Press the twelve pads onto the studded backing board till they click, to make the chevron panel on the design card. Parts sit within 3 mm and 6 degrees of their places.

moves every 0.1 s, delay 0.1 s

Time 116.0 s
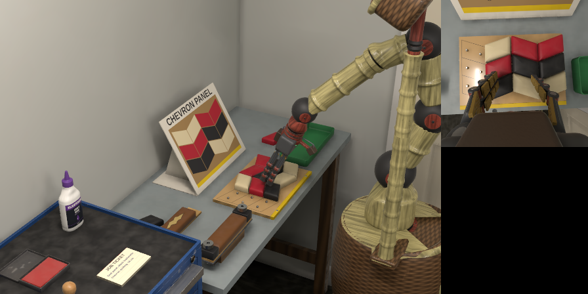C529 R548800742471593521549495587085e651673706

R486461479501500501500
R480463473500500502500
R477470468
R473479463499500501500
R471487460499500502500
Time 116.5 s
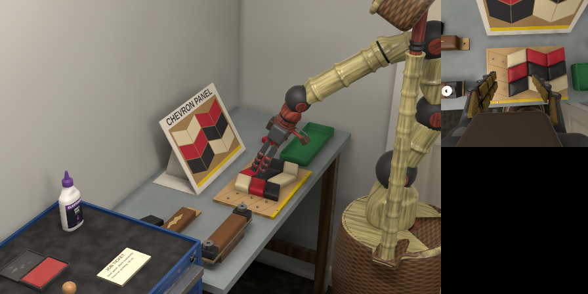C529 R539784729469592523549495587087e654672707

R470494458
R470497458499499502500
R470499458499499502500
R470499459
R470499458499500502500
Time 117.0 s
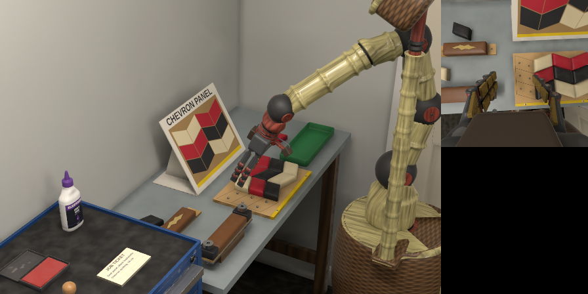C529 R522782708467591524550495587087e639671708

R470499459499500502500
R470499458499499502500
R470499459499499502500
R471499459499499503500
R471500459
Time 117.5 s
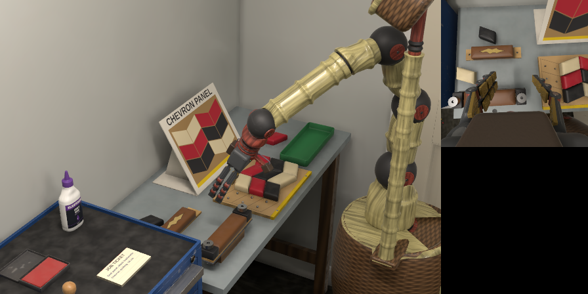C529 R503783684464590524550496587087e618674700

R471503459499500502500
R470508460499500502500
R471513461
R473517463499499502500
R475523465499500503500
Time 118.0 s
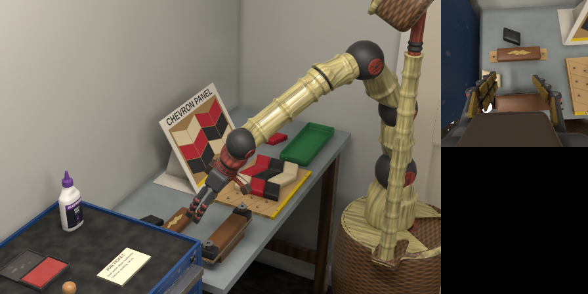C529 R489787665462589525550497587087e603680691

R476526467
R479526470500499502500
R482523475500499503500
R488516482
R493509489
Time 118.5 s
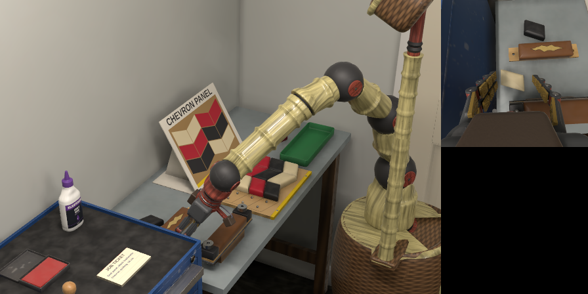C529 R477800649459588525550498586087e588690679

R497504495
R499501498
R500499500
hold
hold
hold
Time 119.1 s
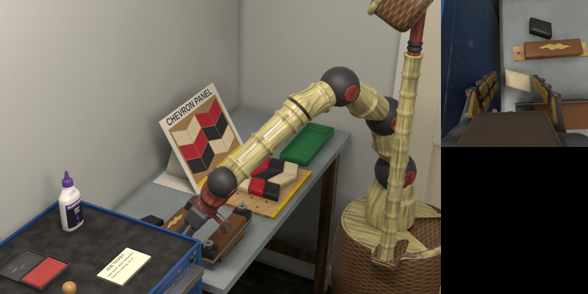C529 R475803647458588525550499587087e586693677

R503503504500499501500
R505508507499498501500
R504511507
R501511504
R499512501
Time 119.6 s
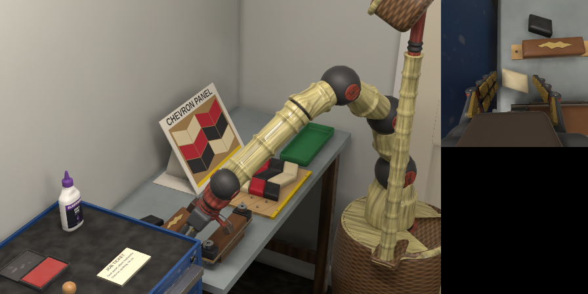C529 R476807649457587523548501588087e585693678

R498512501
R499510502
R500507502
R501503501
hold
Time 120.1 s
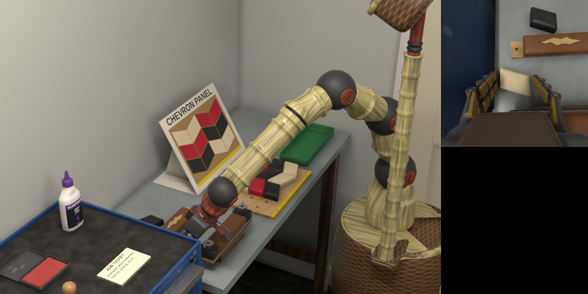C529 R475813650457587523548500587087e583695677

hold
R501497500500500500476
hold
hold
hold
hold
